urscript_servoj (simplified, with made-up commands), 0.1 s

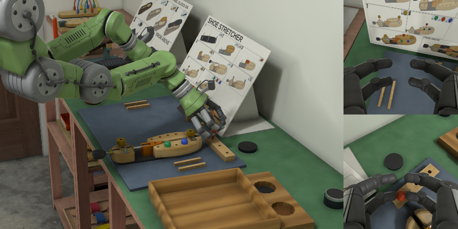R joints -28 17 41 30 112 86 -39, 673 -72 58, 54 -45 -71, -64 -77 0, 11, tips 18 -13 131, 18 14 131, -18 15 131, -18 -15 131. L joints 4 -23 62 73 153 83 -110, 610 247 138, 66 9 -75, 15 -99 1, 28, tips 18 22 130, 18 -21 130, -18 -22 131, -18 22 131. Torso joints 743. Base. Camera -99 -1367 816, 39 82 -43, 91 -42 2
right: servoj([-0.4843, 0.2974, 0.7080, 0.5190, 1.9494, 1.5031, -0.6883])
right: rq_move(232)
right: set_thumb([0.018, -0.013, 0.131])
right: set_index([0.018, 0.014, 0.131])
right: set_middle([-0.018, 0.015, 0.131])
right: set_ring([-0.018, -0.015, 0.131])
left: servoj([0.0700, -0.4073, 1.0823, 1.2819, 2.6716, 1.4546, -1.9112])
left: rq_move(199)
left: set_thumb([0.018, 0.022, 0.130])
left: set_index([0.018, -0.021, 0.130])
left: set_middle([-0.018, -0.022, 0.131])
left: set_ring([-0.018, 0.022, 0.131])
set_torso([0.743])
set_base([0.000, 0.000, 0.0000])

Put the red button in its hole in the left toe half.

right: servoj([-0.4856, 0.2717, 0.7550, 0.5350, 1.9429, 1.5387, -0.7273])
right: rq_move(233)
right: set_index([0.018, 0.014, 0.130])
right: set_middle([-0.018, 0.001, 0.123])
right: set_ring([-0.018, 0.000, 0.124])
left: servoj([0.0698, -0.4083, 1.0825, 1.2828, 2.6716, 1.4544, -1.9111])
left: set_index([0.018, -0.022, 0.130])
set_base([0.000, 0.000, 0.0001])
